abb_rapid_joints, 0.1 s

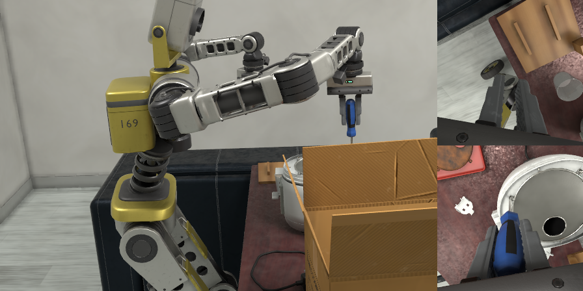R joints 107 21 -93 79 -77 96 -16, 496 -82 319, 3 -1 -100, -96 29 -3, 24. L joints 96 96 -87 127 96 -98 74, 290 391 243, -1 0 -100, 69 -73 0, 15. Torso joints 395. Base. Camera 128 -1618 817, 1 94 -33, 100 -4 -7
T_ROB_R: MoveAbsJ [106.8,21.4,-92.7,78.9,-76.9,95.9,-15.5], vmax, fine, tool0;
T_ROB_R: g_MoveTo 23.9;
T_ROB_L: MoveAbsJ [96.4,96.3,-86.6,126.9,95.6,-98.5,74.5], vmax, fine, tool0;
T_ROB_L: g_MoveTo 14.5;
Set_torso [395.3];
Set_base [0.0,0.0,0.0];

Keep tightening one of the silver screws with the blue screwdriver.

T_ROB_R: MoveAbsJ [107.1,20.6,-94.6,78.2,-75.8,95.0,13.6], vmax, fine, tool0;
T_ROB_R: g_MoveTo 0.0;
T_ROB_L: MoveAbsJ [96.4,96.1,-86.6,126.7,95.6,-98.5,74.5], vmax, fine, tool0;
